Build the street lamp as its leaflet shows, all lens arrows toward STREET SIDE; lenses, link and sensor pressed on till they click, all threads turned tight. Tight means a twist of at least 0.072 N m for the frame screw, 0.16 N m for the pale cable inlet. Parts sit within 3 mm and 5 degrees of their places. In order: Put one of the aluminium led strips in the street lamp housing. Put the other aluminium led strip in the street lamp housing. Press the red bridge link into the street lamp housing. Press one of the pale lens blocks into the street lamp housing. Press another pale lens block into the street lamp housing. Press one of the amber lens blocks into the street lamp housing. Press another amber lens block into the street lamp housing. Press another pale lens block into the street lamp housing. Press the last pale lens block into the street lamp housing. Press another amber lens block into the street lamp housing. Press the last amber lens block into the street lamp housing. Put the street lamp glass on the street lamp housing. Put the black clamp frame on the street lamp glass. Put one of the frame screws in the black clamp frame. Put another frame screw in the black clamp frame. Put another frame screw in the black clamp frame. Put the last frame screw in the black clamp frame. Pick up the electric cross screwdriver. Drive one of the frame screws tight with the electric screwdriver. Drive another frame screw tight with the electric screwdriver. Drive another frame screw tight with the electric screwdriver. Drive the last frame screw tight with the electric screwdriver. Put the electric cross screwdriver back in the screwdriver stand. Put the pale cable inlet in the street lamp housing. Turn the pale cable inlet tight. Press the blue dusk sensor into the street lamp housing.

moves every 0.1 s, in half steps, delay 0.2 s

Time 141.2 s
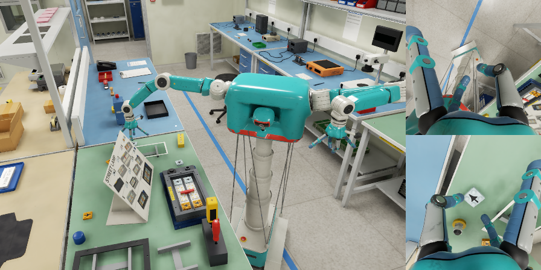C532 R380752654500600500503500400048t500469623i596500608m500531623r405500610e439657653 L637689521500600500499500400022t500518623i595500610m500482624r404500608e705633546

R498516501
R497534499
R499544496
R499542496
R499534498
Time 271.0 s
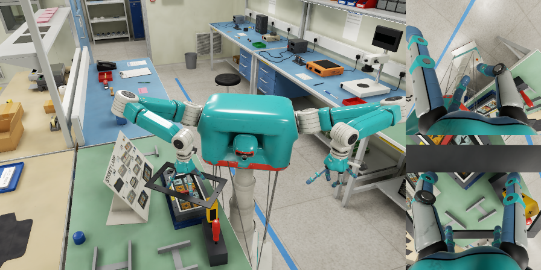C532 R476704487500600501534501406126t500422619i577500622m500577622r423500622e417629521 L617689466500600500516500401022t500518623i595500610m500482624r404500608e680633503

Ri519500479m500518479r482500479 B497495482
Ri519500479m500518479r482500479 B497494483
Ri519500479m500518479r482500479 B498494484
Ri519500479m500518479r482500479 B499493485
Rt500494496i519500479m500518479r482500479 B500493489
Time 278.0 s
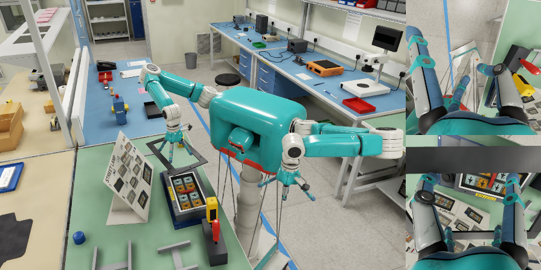C532 R461704542500600501479501402126t500424619i576500623m500578622r421500621e430629603 L569689450500600500461500408022t500518623i595500610m500482624r404500608e642633447

Rt500491496i520500479m500518480r484500481 B496466481
Ri520500479m500518480r484500481 B496466480
Ri520500479m500518480r484500481 B495465479
Ri520500479m500518480r484500481 B495465478
Ri520500479m500518480r484500481 B495464474
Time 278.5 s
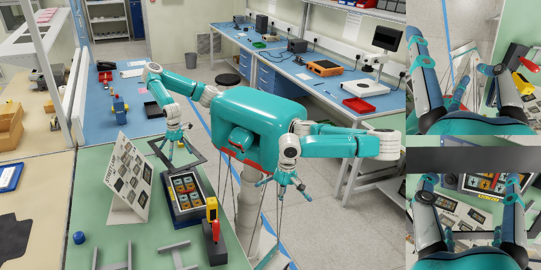C532 R461704546500600501475501403126t500424620i576500623m500578622r421500621e432629608 L566689450500600500458500409022t500518623i595500610m500482624r404500608e639633445

R500496503i520500479m500518480r484500481 B495464474
Ri520500479m500518480r484500481 B494463476
Rt500491495i520500479m500518480r484500481 B495463476
Ri520500479m500518480r484500481 B495462473
Ri520500479m500518480r484500481 B495461480
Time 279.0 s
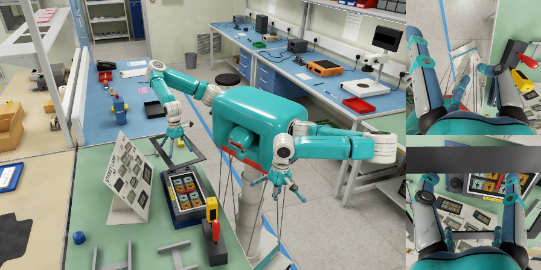C532 R462704552500600501470501405126t500424620i576500623m500578622r421500621e436629615 L561689450500600500453500412022t500518623i595500610m500482624r404500608e634633441

Ri520500479m500518480r484500481 B495461484
Ri520500479m500518480r484500481 B496460483
Ri520500479m500518480r484500481 B496460487
Ri520500479m500518480r484500481 B496459495
Rt500491496i520500479m500518480r484500481 B497458496
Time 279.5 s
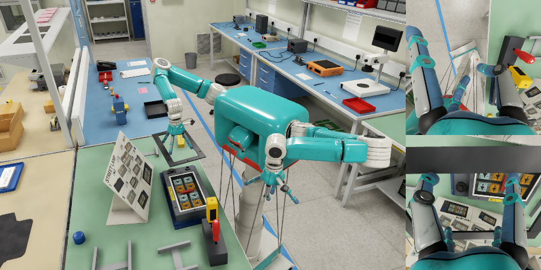C532 R462704558500600501464501407126t500424619i576500623m500578622r421500621e440629623 L555689450500600500448500415022t500518623i595500610m500482624r404500608e626633437

Ri520500479m500518480r484500481 B495458488
Ri520500479m500518480r484500481 B492458480
Ri520500479m500518480r484500481 L505496504 B490459456
Ri520500479m500518480r484500481 B489459438
Ri520500479m500518480r484500481 B491458443
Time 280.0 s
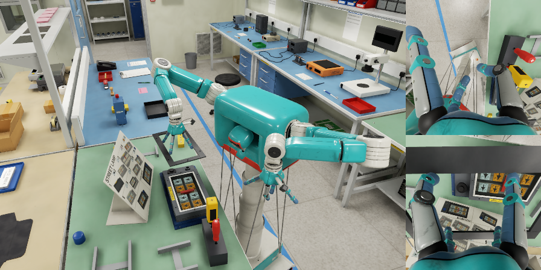C532 R463704559501600501463501407126t500424619i576500623m500578622r421500621e441629624 L555689450500600500447500415022t500518623i595500610m500482624r404500608e626633437

Ri520500479m500518480r484500481 B495457459
Ri520500479m500518480r484500481
Rt500491497i520500479m500518480r484500481
Ri520500479m500518480r484500481 L505498498
R507492500499500502500i520500479m500518480r484500481
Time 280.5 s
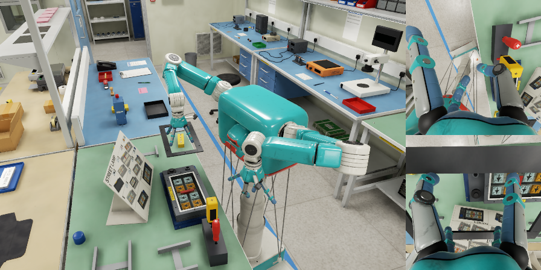C532 R464704574501600501450501414126t500424619i576500623m500578622r421500621e454629642 L538689453500600500435500424022t500518623i595500610m500482624r404500608e606633428

Ri520500479m500517480r484500481
Rt500491495i520500479m500517480r484500481
Ri520500479m500517480r484500481
Rt500490494i520500479m500517480r484500481
Ri520500479m500517480r484500481
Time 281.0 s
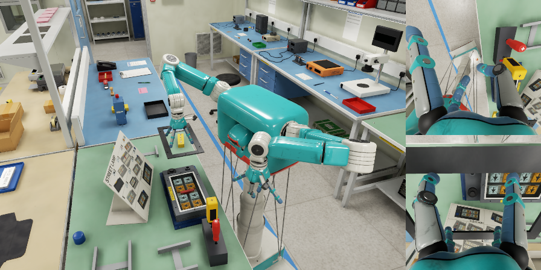C532 R464703571500600500453500412126t500424620i576500623m500578622r421500621e450629638 L543689453500600500438500422022t500518623i595500610m500482624r404500608e612633430

R505496503t500489494i520500479m500517480r484500481 B500500501
Ri520500479m500517480r484500481
R498498496i520500479m500517480r484500481
R500496504i520500479m500517480r484500481 L497498501
R505494510i520500479m500517480r484500481 L502494508
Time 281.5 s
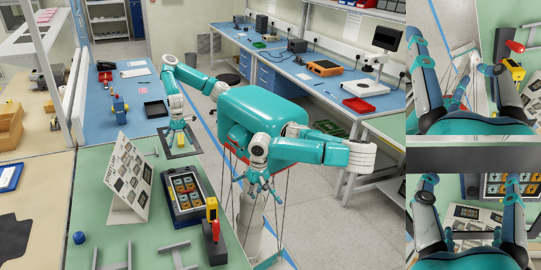C532 R463704569500600500453500412126t500424620i576500623m500578622r421500621e449629637 L542689451500600500438500422022t500518623i595500610m500482624r404500608e611633430

Ri520500479m500517480r484500481 L504496505
Ri520500479m500517480r484500481
R498498496i520500479m500517480r484500481
Ri520500479m500517480r484500481
Rt500488494i520500479m500517480r484500481
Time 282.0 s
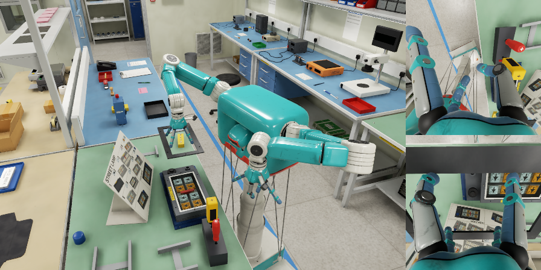C532 R464704571500600500452500412126t500424620i576500623m500578622r421500621e451629639 L542689452500600500437500422022t500518623i595500610m500482624r404500608e611633429

Ri520500479m500517480r484500481
Ri520500479m500517480r484500481 L503498499
Ri520500479m500517480r484500481
Ri520500479m500517480r484500481
Ri520500479m500517480r484500481
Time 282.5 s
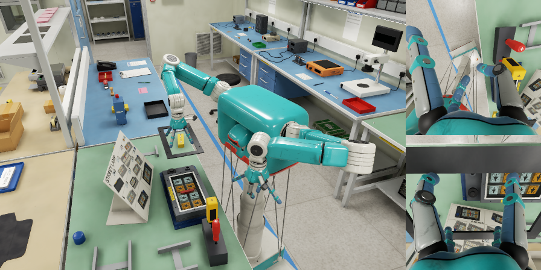C532 R464704571500600500452500412126t500424620i576500623m500578622r421500621e451629639 L542689452500600500437500422022t500518623i595500610m500482624r404500608e611633429

Ri520500479m500517480r484500481
Ri520500479m500517480r484500481
Ri520500479m500517480r484500481
Rt500488493i520500479m500517480r484500481
R503500495i520500479m500517480r484500481
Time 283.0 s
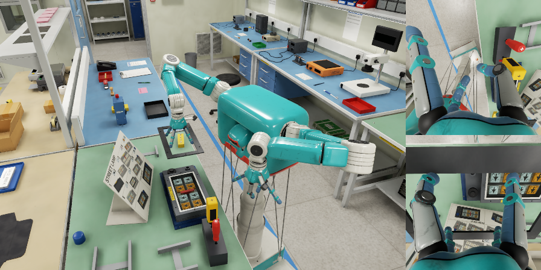C532 R464704571500600500452500412126t500424620i576500623m500578622r421500621e451629639 L542689452500600500437500422022t500518623i595500610m500482624r404500608e611633430

R508516475t500487493i520500479m500517480r484500481
R511534451i520500479m500517480r484500481
R516550428i520500479m500517480r484500481
R519562415t500488494i520500479m500517480r484500481e478528390
R522568410i520500479m500517480r484500481e485534383
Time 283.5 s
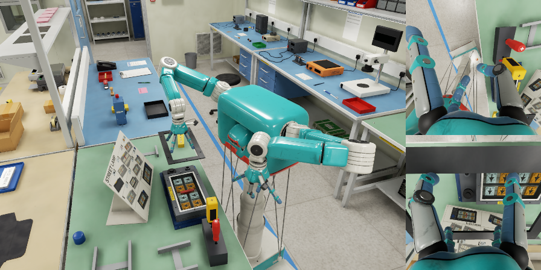C532 R465709564500600500452500412126t500424619i576500623m500578622r421500621e448631632 L542689452500600500437500422022t500518623i595500610m500482624r404500608e611633429

R523568409i520500479m500517480r484500481
R522568406i520500479m500517480r484500481
R520570409i520500479m500517480r484500481
R519568415t500488495i520500479m500517480r484500481
R517562430i520500479m500517480r484500481
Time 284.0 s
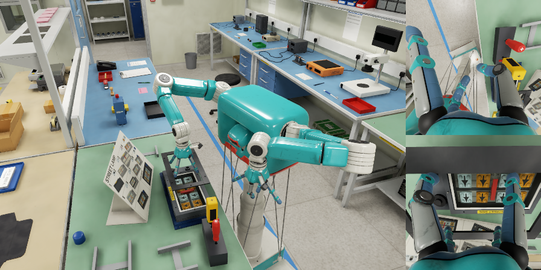C532 R471729539501600501452501412126t500424619i576500623m500578622r421500621e445642601 L542689452500600500437500422022t500518623i595500610m500482624r404500608e611633429

R511556460i520500479m500517480r484500481
R505546484499498502500i520500479m500517480r484500481
R502524497i520500479m500517480r484500481
R500504500497500501500i520500479m500517480r484500481
Rt500488493i520500479m500517480r484500481
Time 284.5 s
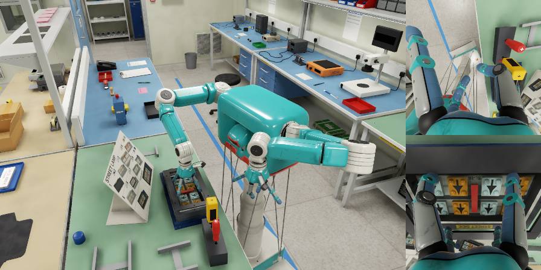C532 R473744526500600501453501412126t500424620i576500623m500578622r421500621e448656584 L542689452500600500437500422022t500518623i595500610m500482624r404500608e611633429

Rt500487493i520500479m500517480r484500481
R502494501i520500479m500517480r484500481
Rt500487493i520500479m500517480r484500481
Ri520500479m500517480r484500481
Ri520500479m500517480r484500481
Ri520500479m500517480r484500481
Rt500486493i520500479m500517480r484500481
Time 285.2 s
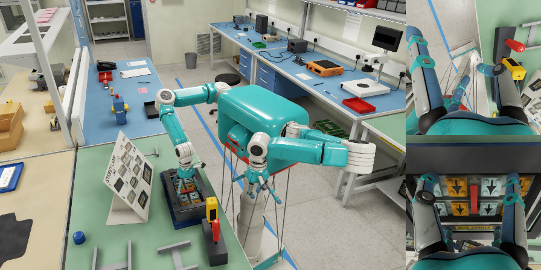C532 R473745526500600500452500412126t500424620i576500623m500578622r421500621e448656585 L542689452500600500437500422022t500518623i595500610m500482624r404500608e611633429

Rt500486492i520500479m500517480r484500481
Ri520500479m500517480r484500481
Ri520500479m500517480r484500481
Ri520500479m500517480r484500481
Ri520500479m500517480r484500481
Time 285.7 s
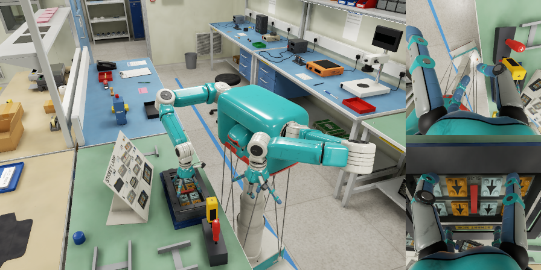C532 R473745526500600500452500412126t500424619i576500623m500578622r421500621e448656585 L542689452500600500437500422022t500518623i595500610m500482624r404500608e611633429

Ri520500479m500517480r484500481
Ri520500479m500517480r484500481
Ri520500479m500517480r484500481
Ri520500479m500517480r484500481
Ri520500479m500517480r484500481
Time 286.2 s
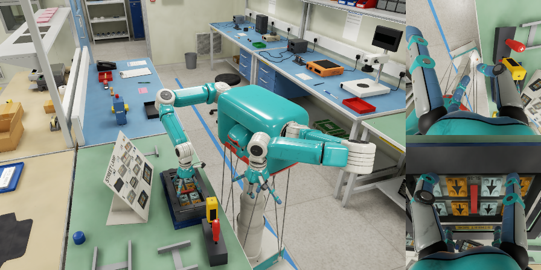C532 R473745526500600500452500412126t500424619i576500623m500578622r421500621e448656585 L542689452500600500437500422022t500518623i595500610m500482624r404500608e611633429

Ri520500479m500517480r484500481
Ri520500479m500517480r484500481
Ri520500479m500517480r484500481
Ri520500479m500517480r484500481
Ri520500479m500517480r484500481
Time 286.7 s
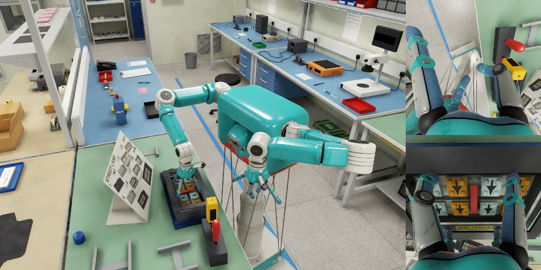C532 R473745526500600500452500412126t500424619i576500623m500578622r421500621e448656585 L542689452500600500437500422022t500518623i595500610m500482624r404500608e611633429

Rt500486493i520500479m500517480r484500481
Ri520500479m500517480r484500481
Ri520500479m500517480r484500481
Ri520500479m500517480r484500481
Ri520500479m500517480r484500481
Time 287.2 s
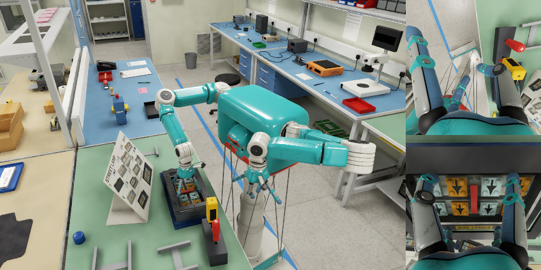C532 R473745526500600500452500412126t500424619i576500623m500578622r421500621e448656585 L542689452500600500437500422022t500518623i595500610m500482624r404500608e611633429

Ri520500479m500517480r484500481
R502500501i520500479m500517480r484500481
R503508502501500498500i520500479m500517480r484500481
R502512504500502496500i520500479m500517480r484500481
Ri520500479m500517480r484500481e500502500
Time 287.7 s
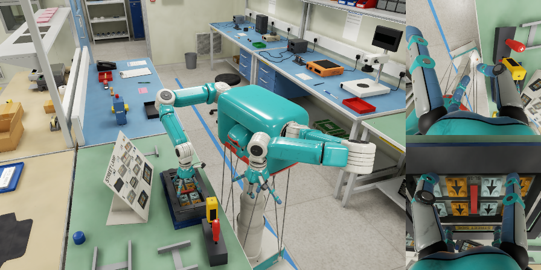C532 R473745526500600500452500412126t500424619i576500623m500578622r421500621e448656584 L542689452500600500437500422022t500518623i595500610m500482624r404500608e611633429

R502498501501500498500t500485492i520500479m500517480r484500481
Ri520500479m500517480r484500481
Ri520500479m500517480r484500481
Ri520500479m500517480r484500481
Ri520500479m500517480r484500481
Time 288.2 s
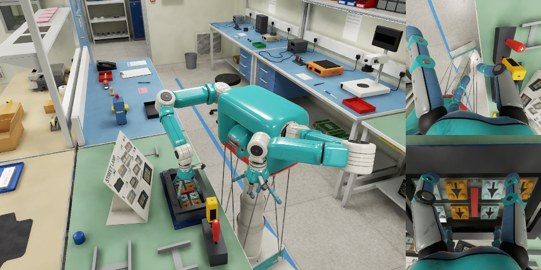C532 R474747527503600501452502412126t500424619i576500623m500578622r421500621e448658584 L542689452500600500437500422022t500518623i595500610m500482624r404500608e611633430

Ri520500479m500517480r484500481
Ri520500479m500517480r484500481
Ri520500479m500517480r484500481
Ri520500479m500517480r484500481
Ri520500479m500517480r484500481
